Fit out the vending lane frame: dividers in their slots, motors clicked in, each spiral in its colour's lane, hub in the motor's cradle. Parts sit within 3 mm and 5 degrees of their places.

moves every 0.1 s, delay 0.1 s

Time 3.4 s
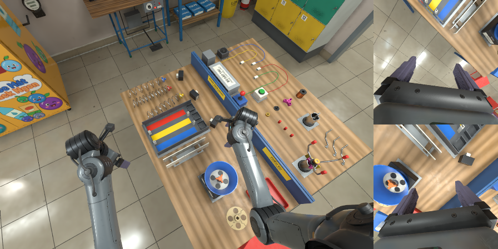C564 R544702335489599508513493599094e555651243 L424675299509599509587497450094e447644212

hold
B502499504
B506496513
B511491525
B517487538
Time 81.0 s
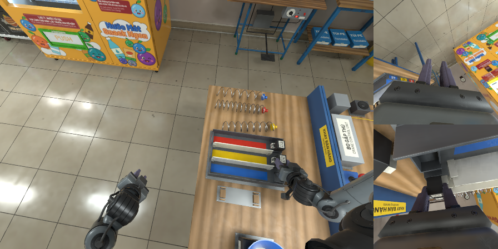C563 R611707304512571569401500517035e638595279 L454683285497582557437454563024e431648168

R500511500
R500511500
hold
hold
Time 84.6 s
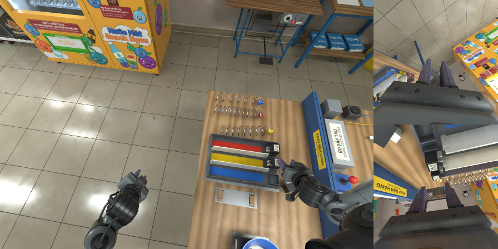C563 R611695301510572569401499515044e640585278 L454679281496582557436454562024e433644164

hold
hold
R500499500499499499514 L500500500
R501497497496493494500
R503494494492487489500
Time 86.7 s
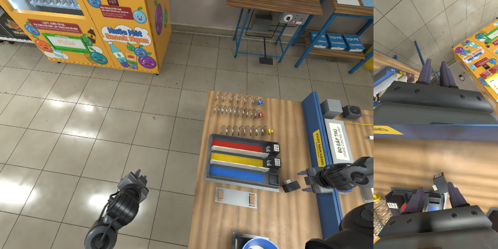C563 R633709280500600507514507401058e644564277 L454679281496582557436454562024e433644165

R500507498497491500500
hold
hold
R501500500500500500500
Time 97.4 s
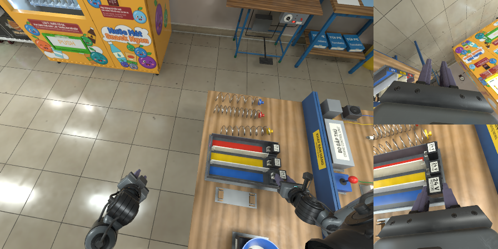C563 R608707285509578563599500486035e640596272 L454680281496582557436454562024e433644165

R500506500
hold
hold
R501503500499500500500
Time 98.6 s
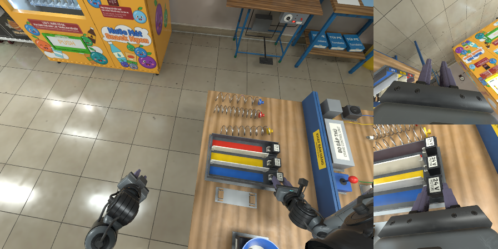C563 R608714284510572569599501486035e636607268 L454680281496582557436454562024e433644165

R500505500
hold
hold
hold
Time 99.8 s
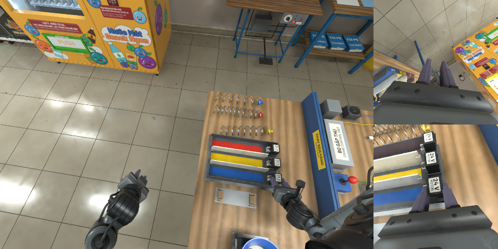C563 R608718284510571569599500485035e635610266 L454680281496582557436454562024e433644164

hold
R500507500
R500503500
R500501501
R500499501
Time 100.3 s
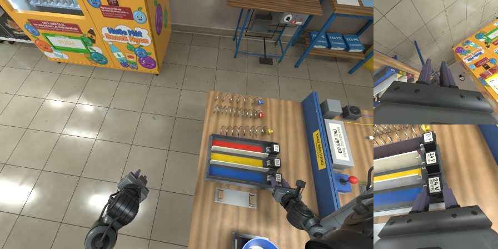C563 R608718284510571569599500485035e635610266 L454680281496582557436454562024e433644164

R500498501
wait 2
R500499500499500500510
R500500500499500500509
hold
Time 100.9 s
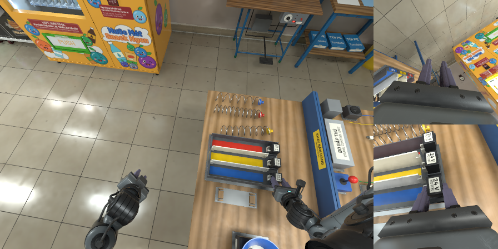C563 R608718284510572569599500485035e635610266 L454679281496582557436454562024e433644165

hold
hold
hold
R500501500
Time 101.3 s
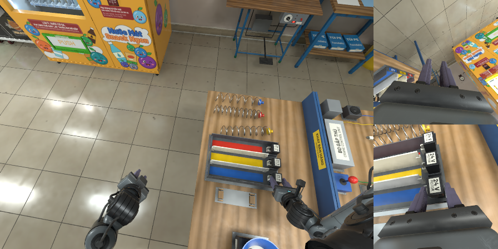C563 R608718285510572569599500485045e635609266 L454680281496582557436454562024e433644164

hold
hold
hold
hold
R500485497
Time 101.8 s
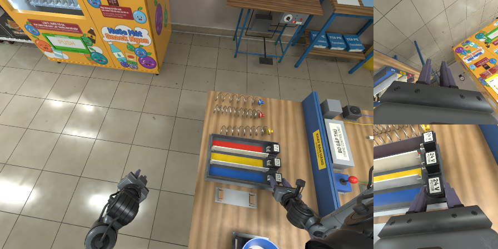C563 R608718285510572569599500485044e635609267 L454680281496582557436454562024e433644164

R498470496499500500521
R494465507495500500500
R488466523492499500500
R484474538492498501500
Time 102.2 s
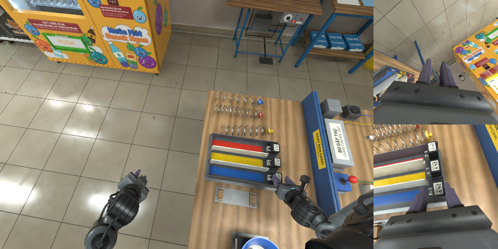C563 R606706286510576565599499486047e639601270 L454680281496582557436454562024e433644165

R482483545492498501500
R482489547492498500500
R483491547493498500500
R484493547493498500500
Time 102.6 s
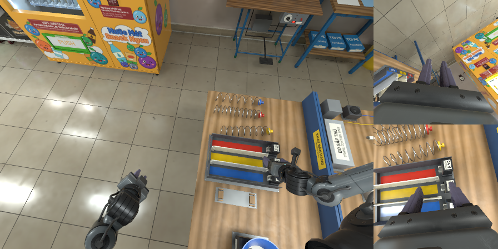C563 R598699306508582556599498489065e641581279 L454680281496582557436454562024e433644164

R484496549492498500500
R484497551492499500500
R483498552492499500500
R483500554492498500500
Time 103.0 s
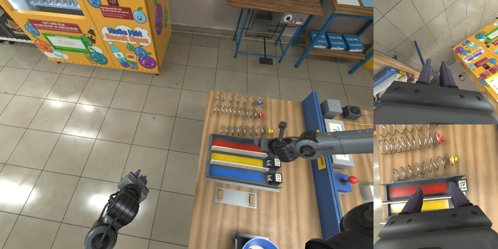C563 R592697325507587549600497491065e640576283 L454680281496582557436454562024e433644164

R483502555492498500500
R482504555492498500500
R482506555492498500500
R482509555492498500500
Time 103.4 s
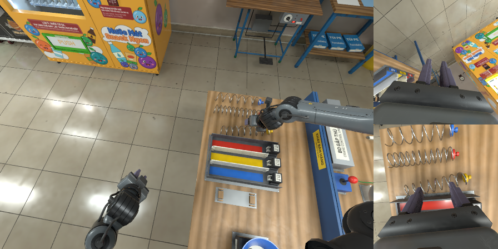C563 R583698353505593538600497495065e632587290 L454680281496582557436454562024e433644165

R484513553492498500500
R486516547492498500500
R490519534493499500500
R495519521495499500500
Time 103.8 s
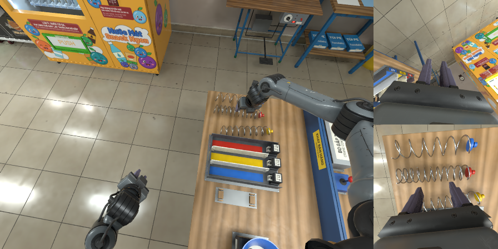C563 R576702373503596527600497498065e612600301 L454680281496582557436454562024e433644164

R500512509
hold
hold
hold
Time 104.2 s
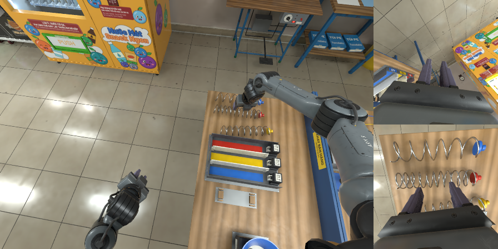C563 R574708378503597522600497499065e602604305 L454680281496582557436454562024e433644165

R501509501
R501518503501500499500
R500523504
R500522505501500500500
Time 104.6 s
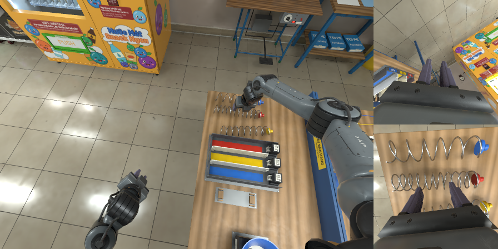C563 R575711379504597523600496499065e599606305 L454680281496582557436454562024e433644164

R501519505
R501515503
R500508502
hold
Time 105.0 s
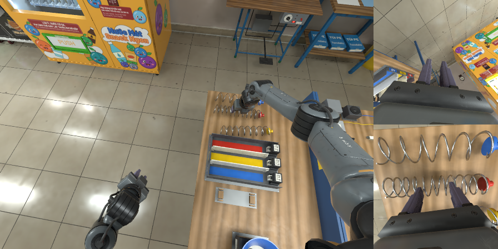C563 R575720381504597524600497499065e590610305 L454680281496582557436454562024e433644165

hold
R500500500500500500480
hold
R500500500
hold
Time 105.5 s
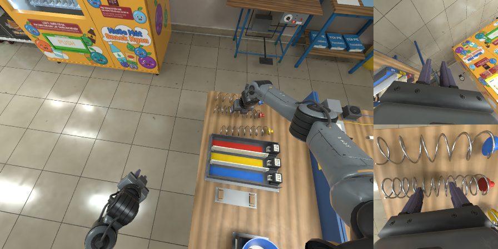C563 R575721381504597524600496499065e589610305 L454680281496582557436454562024e433644165

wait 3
R500500500500500500493
hold
hold
R500484500
R500466499
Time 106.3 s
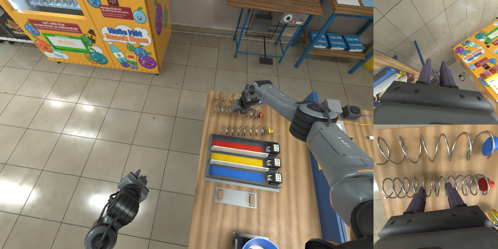C563 R575721381504597524600497499052e589610305 L454680281496582557436454562024e433644164

R502455495
R499453485
R497464466
R496477449
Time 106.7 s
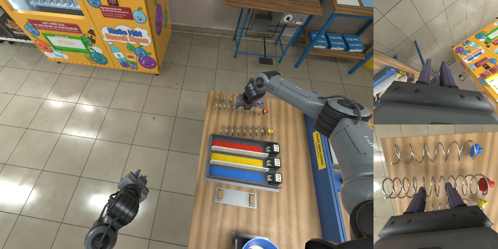C563 R575704378504597524600497499052e606602304 L454680281496582557436454562024e433644164

R495489438
R494495435
R494501435
R494507436
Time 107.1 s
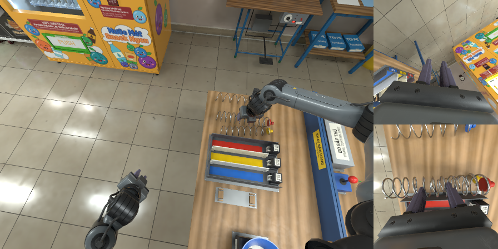C563 R573697356504597524600496499052e623595295 L454680281496582557436454562024e433644165

R495519447
R496528463
R498527480
R500519494
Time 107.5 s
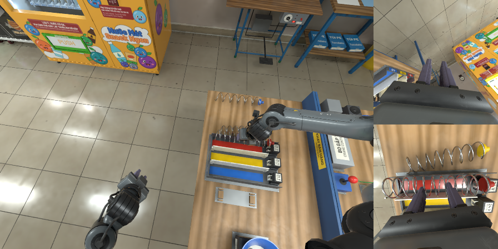C563 R571705330504597524600497499052e628595290 L454680281496582557436454562024e433644165

R501510500
hold
hold
hold
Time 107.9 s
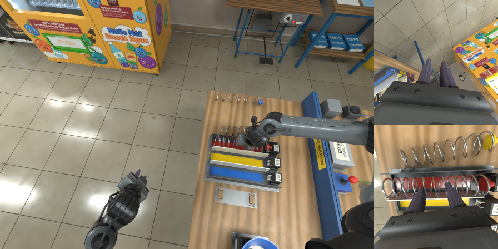C563 R571710328503597524600497499052e627598290 L454680281496582557436454562024e433644164

R500502501
R501505501
R502507499
R502508499
R501510500
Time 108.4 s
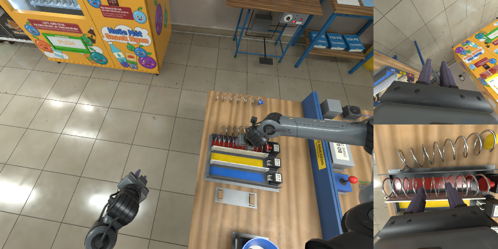C563 R571712329503597524600497499052e626599290 L454680281496582557436454562024e433644165

R500511500
R500509500
R500506500
R500503500
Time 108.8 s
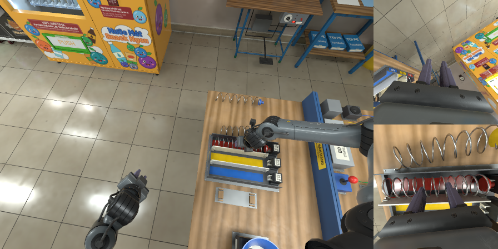C563 R572717328503597524600497499052e625601289 L454680281496582557436454562024e433644165

hold
hold
R500500500500500500512
hold
hold
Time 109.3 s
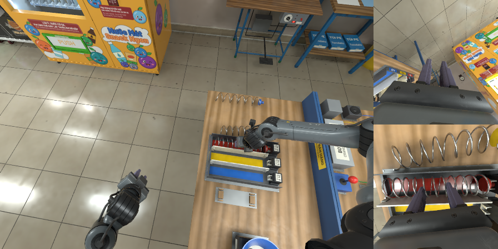C563 R572718328504597524600497499052e625602289 L454680281496582557436454562024e433644164

hold
hold
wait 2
R500486499
R501472500500499500487
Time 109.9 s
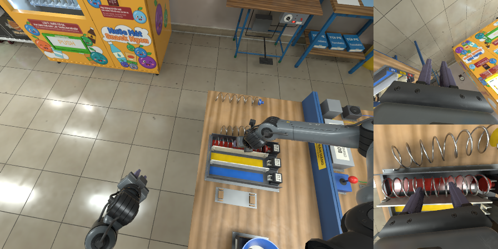C563 R572718328504597524600497499064e625602289 L454680281496582557436454562024e433644165

R507468511500496499500
R513471522499493499500
R519483535499491499500
R523497542499490499500
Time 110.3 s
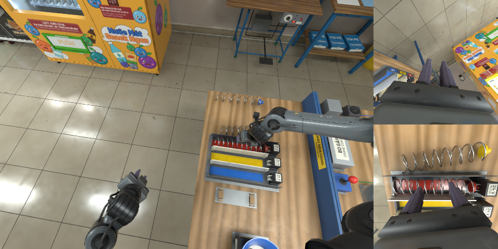C563 R574705333503597524600496505064e629593290 L454680281496582557436454562024e433644164

R519508535499491500500
R511512522500494500500
R505509510500497500500
R501503503
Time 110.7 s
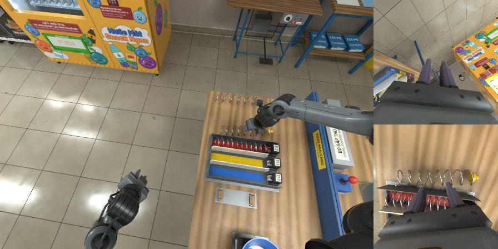C563 R582707347501597522598495517051e627594292 L454680281496582557436454562024e433644164

hold
hold
hold
hold
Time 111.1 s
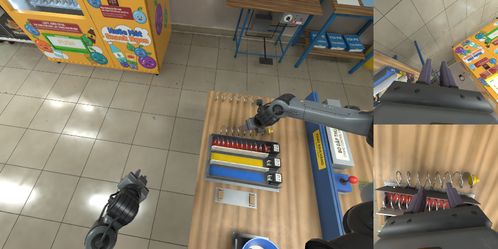C563 R582708348500597522598495518051e627594292 L454680281496582557436454562024e433644164

R500509501501500500500
R500518502502500500500
R499522503
R500522504
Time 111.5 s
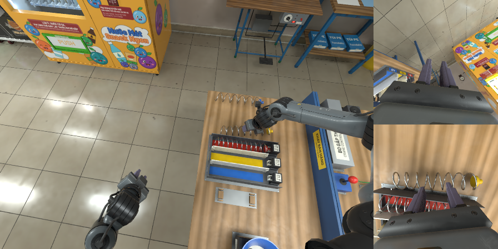C563 R582713349500597524598495518051e625597292 L454680281496582557436454562024e433644164

R501520504
R501516503
R500508502
hold
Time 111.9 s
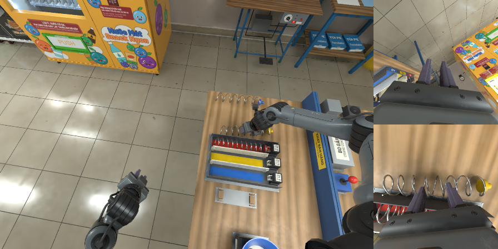C563 R582721350500597524598495518051e621603292 L454680281496582557436454562024e433644165

R500500501
R500500501500500500480
R500500500
hold
hold
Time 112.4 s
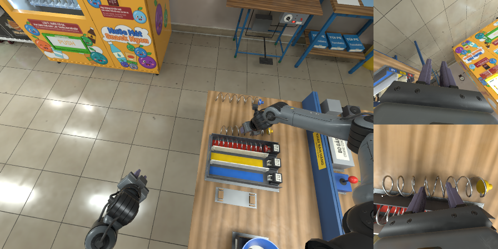C563 R582721351500597524598495518051e621603292 L454680281496582557436454562024e433644165

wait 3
R500500500500500500493
hold
hold
R500485500
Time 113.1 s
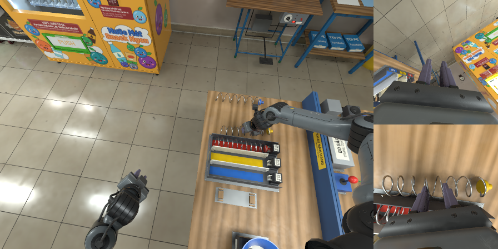C563 R582721351500597524598495518036e621603292 L454680281496582557436454562024e433644164

R500470500
R501459500
R498456493500501500500
R491462476500503500500
